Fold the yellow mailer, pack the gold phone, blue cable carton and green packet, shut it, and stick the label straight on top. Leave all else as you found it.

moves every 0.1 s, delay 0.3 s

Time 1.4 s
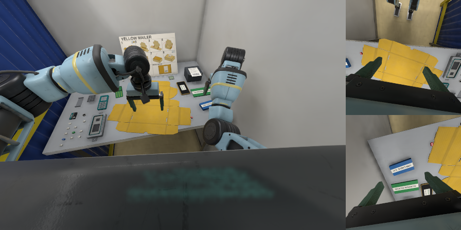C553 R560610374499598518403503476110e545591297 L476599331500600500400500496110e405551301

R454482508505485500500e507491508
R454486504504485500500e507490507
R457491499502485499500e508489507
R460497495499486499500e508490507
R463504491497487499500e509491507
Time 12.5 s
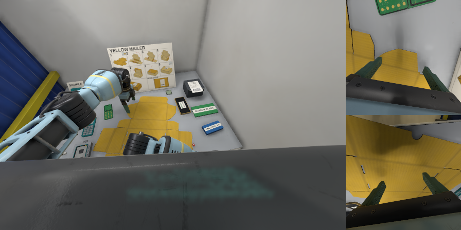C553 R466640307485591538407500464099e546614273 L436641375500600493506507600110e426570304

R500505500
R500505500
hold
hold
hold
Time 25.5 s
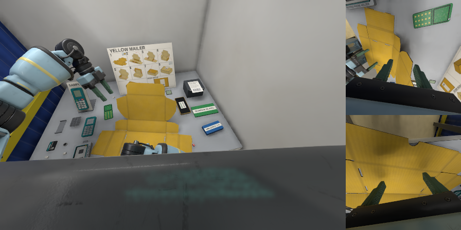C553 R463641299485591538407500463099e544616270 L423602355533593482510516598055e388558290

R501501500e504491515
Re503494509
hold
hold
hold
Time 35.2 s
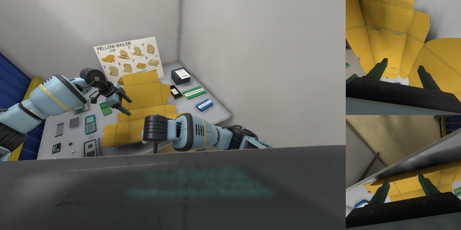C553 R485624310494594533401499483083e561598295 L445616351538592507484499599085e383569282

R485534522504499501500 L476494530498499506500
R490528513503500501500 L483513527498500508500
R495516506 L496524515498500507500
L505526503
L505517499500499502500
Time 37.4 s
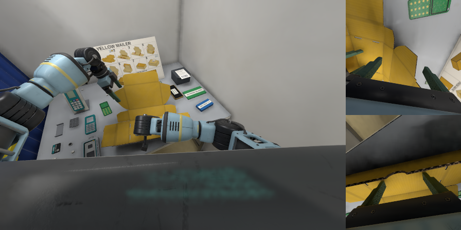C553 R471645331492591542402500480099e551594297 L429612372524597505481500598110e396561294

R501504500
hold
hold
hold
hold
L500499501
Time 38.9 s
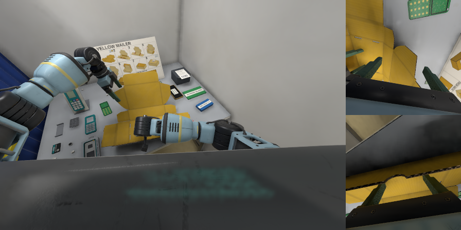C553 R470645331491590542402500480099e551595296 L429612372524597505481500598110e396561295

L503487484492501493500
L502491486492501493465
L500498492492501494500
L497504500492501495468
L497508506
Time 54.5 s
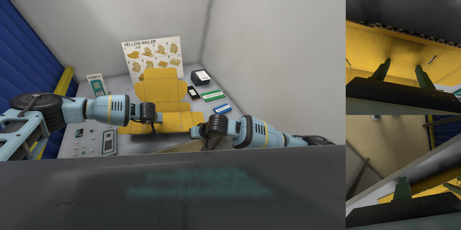C553 R529643319473593525404474493000e616592278 L476645345498592538400500495067e409566300

R494497529
R491496526e486497516
R486496522e483497517 Le502502501
R481496518
R477495514
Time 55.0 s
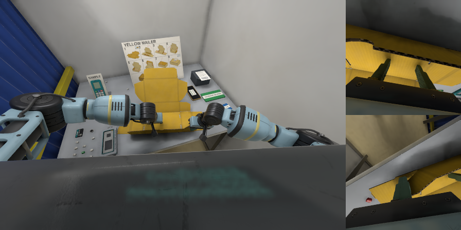C553 R529643334473593524404474492000e611591284 L476646345498592539400500495067e409566301

R475496510
R475498504
R477499499
R480500496
R483501494
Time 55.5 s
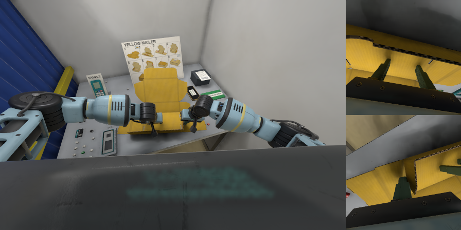C553 R519641342473593523404474492000e600591291 L476645345498592539400500495067e409565301

R490501496
hold
hold
hold
R500501501500500499500
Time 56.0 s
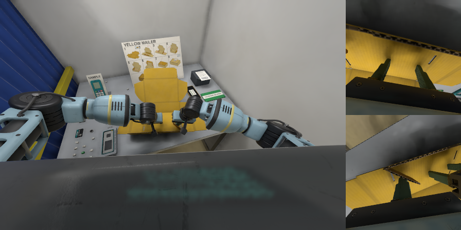C553 R509641340473593524404474492000e593593294 L476645345498592539400500495067e409565301

R508499504
R521495509500500500500
R534490515
R541486520
R538486524501496501500e525482498
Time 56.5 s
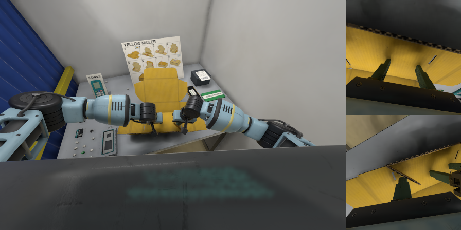C553 R512641341474594524403475492000e594593293 L476645345498592539400500495067e409565301

R529490528502490502500
R523493532503486504500
R520493535503484505500
R519492537504483506500
R516493538506482507500
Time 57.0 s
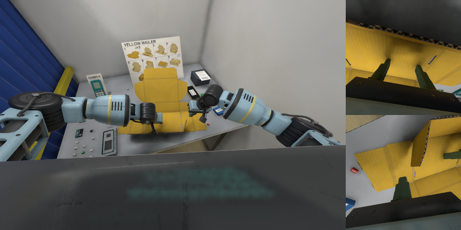C553 R530634353469592523406473482000e606585292 L476645345498592539400500495067e409565301

R513496538507482508500
R509499537507482508500
R502505532508481509500
R495511526509481510500
R491515519509484509500
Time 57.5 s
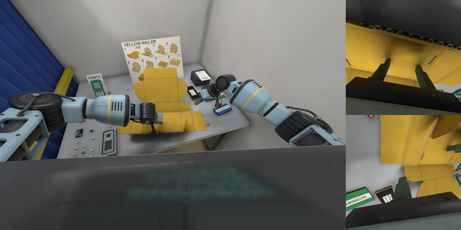C553 R539631373450585518421465450000e605582295 L476645345498592539400500495067e409565301

R489516511508488507500
R492512506505492505500
R496507502
hold
R501502501
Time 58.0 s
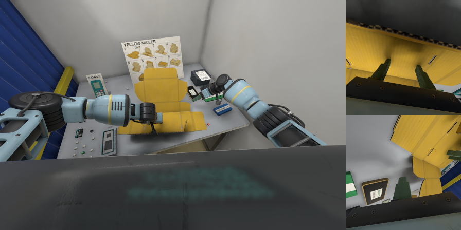C553 R536637383433573513446463425000e589583301 L476645345498592538400500495067e409565301

hold
hold
R490508496501500500500
R482515491
R486513482
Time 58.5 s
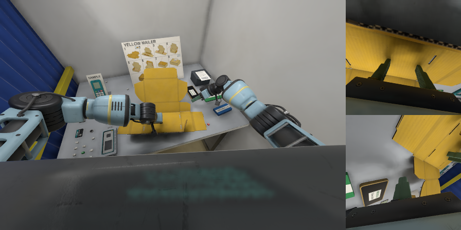C553 R536638383432572512447463424000e586583302 L476645345498592539400500495067e409565301

R495505475
R501502471e532510480
R500501471499500501500e529506482
R497500472
R493499474
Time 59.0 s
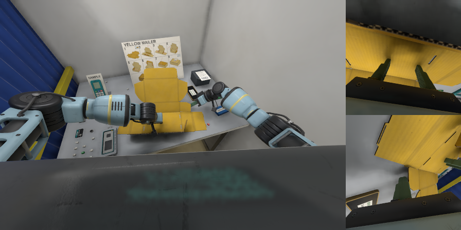C553 R530642374432572514447464423000e592590297 L476645345498592538400500495067e409565301

R487498477
R482498480
R478498485
R474498490
R472499496
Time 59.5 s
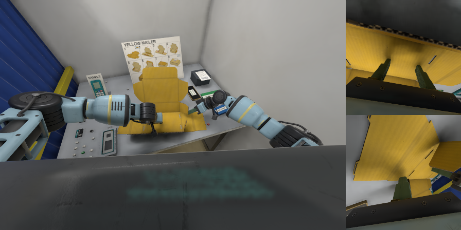C553 R526641360432572513447464424000e604592288 L476645345498592539400500495067e409565301

R474500502
R477501507
R481502510
R489501507
R496501503
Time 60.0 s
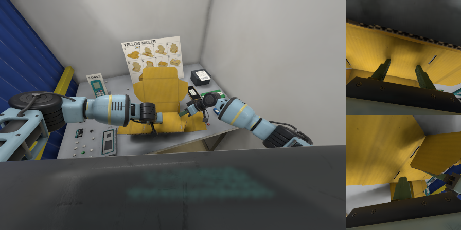C553 R513640357432572513447463424000e599594289 L476645345498592539400500495067e409565301

hold
hold
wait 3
R500502502
hold
hold
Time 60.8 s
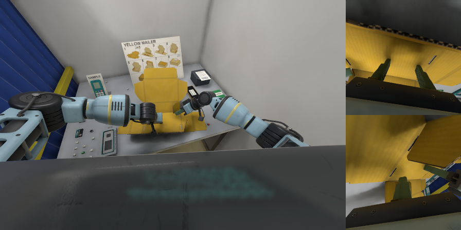C553 R509641359432572513447463423000e594594292 L476645345498592539400500495067e409565301

hold
R516497494
R533491486
R545483484
R546477487499500499519e541483484
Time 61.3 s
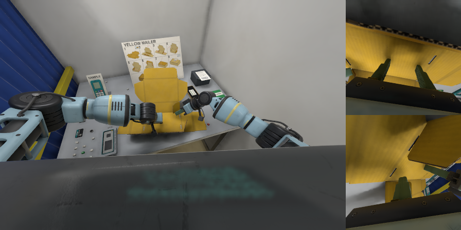C553 R509640359431572513447463423000e594595292 L476645345498592539400500495067e409565301

R534483493494505495500
R519492499489510490540
R512498501486513487530
R512499502486515485538
R513503501487516485500
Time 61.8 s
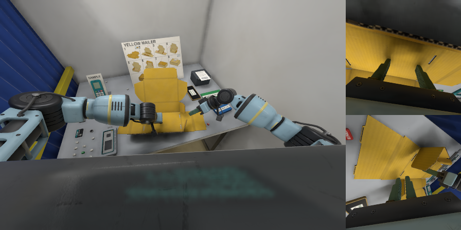C553 R530632352436576513441462429019e612589285 L475645345498592539400500495067e409565301

R513505501488516485530
R513508501489517484500
R513510501490517484500
R513514501491518484500
R513515501492518484500
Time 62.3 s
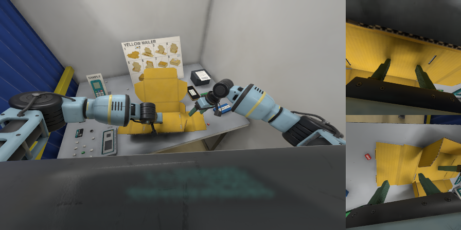C553 R537633352462592507414468459085e610583291 L476645345498592539400500495067e409565301

R511514501495515486500
R508511501497511490500
R504507501498506495500
hold
hold
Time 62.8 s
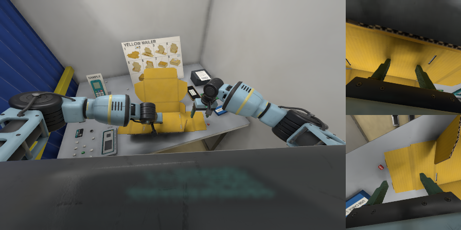C553 R543640352490600501401490492085e603581296 L476645345498592539400500495067e409565301

hold
R497509499500499500500
R495516499
R496515499
R498508501
R499506501
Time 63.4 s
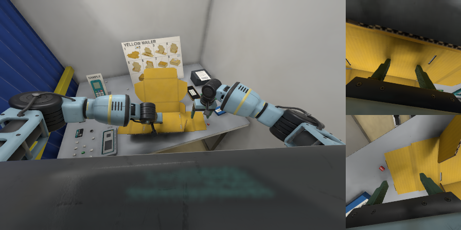C553 R543642352493600500400493495085e601582297 L476645345498592539400500495067e409565301

R500505501
R500504500
hold
hold
R495502500
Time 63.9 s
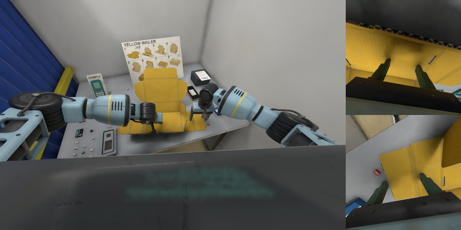C553 R542646351493600500400493495085e599584297 L476645345498592539400500495067e409565301

R490501500
R491501500
hold
L500511499
hold
